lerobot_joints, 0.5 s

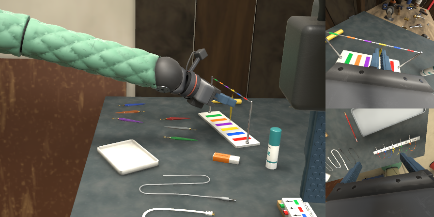R joints 101 19 -84 103 102 -96 85, 671 116 320, 0 0 -100, 0 -100 0, 110. L joints 121 96 -136 84 38 -14 54, 702 990 89, 83 35 -42, 39 -92 0, 7. Torso joints 622. Camera 581 -64 457, -5 93 -35, 100 7 2
{"right_j1.pos": 101.4, "right_j2.pos": 18.8, "right_j3.pos": -84.4, "right_j4.pos": 102.7, "right_j5.pos": 102.3, "right_j6.pos": -96.3, "right_j7.pos": 85.2, "right_grip.pos": 100, "left_j1.pos": 120.8, "left_j2.pos": 96.1, "left_j3.pos": -136.1, "left_j4.pos": 83.6, "left_j5.pos": 38.5, "left_j6.pos": -14.3, "left_j7.pos": 53.9, "left_grip.pos": 6, "t1.pos": 622.1}

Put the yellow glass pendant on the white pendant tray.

{"right_j1.pos": 101.4, "right_j2.pos": 18.8, "right_j3.pos": -84.5, "right_j4.pos": 102.7, "right_j5.pos": 102.3, "right_j6.pos": -96.3, "right_j7.pos": 85.2, "right_grip.pos": 100, "left_j1.pos": 114.9, "left_j2.pos": 95.4, "left_j3.pos": -130.3, "left_j4.pos": 83.4, "left_j5.pos": 39.8, "left_j6.pos": -14.3, "left_j7.pos": 53.4, "left_grip.pos": 4, "t1.pos": 622.9}
